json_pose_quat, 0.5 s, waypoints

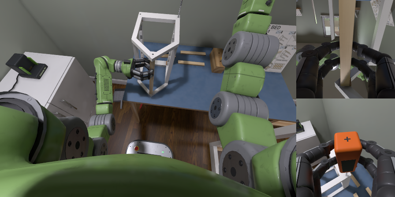R 758 -65 541, 45 78 -43, 87 -49 2, 34, tips 19 -23 144, 18 27 146, -18 29 146, -18 -22 143. L 480 42 255, -1 -100 0, 100 -1 0, 14, tips 18 15 145, 18 -15 145, -18 -15 145, -18 16 145. Base. Camera 90 9 728, 44 6 -90, 13 -99 0
{"right": {"position": [0.758, -0.065, 0.541], "rotation": [0.261, -0.728, -0.433, -0.464], "gripper": 0.034, "thumb": [0.019, -0.023, 0.144], "index": [0.018, 0.027, 0.146], "middle": [-0.018, 0.029, 0.146], "ring": [-0.018, -0.022, 0.143]}, "left": {"position": [0.480, 0.042, 0.255], "rotation": [0.497, 0.504, 0.497, -0.501], "gripper": 0.014, "thumb": [0.018, 0.015, 0.145], "index": [0.018, -0.015, 0.145], "middle": [-0.018, -0.015, 0.145], "ring": [-0.018, 0.016, 0.145]}, "base": [0.000, 0.000, 0.000]}

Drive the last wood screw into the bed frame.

{"right": {"position": [0.765, -0.067, 0.514], "rotation": [0.257, -0.741, -0.423, -0.454], "gripper": 0.020, "thumb": [0.019, 0.013, 0.124], "index": [0.018, -0.027, 0.109], "middle": [-0.018, -0.027, 0.110], "ring": [-0.018, 0.027, 0.112]}, "left": {"position": [0.482, 0.041, 0.255], "rotation": [0.496, 0.504, 0.497, -0.502], "gripper": 0.000, "thumb": [0.019, -0.019, 0.123], "index": [0.017, 0.034, 0.104], "middle": [-0.019, 0.035, 0.101], "ring": [-0.019, -0.032, 0.109]}}
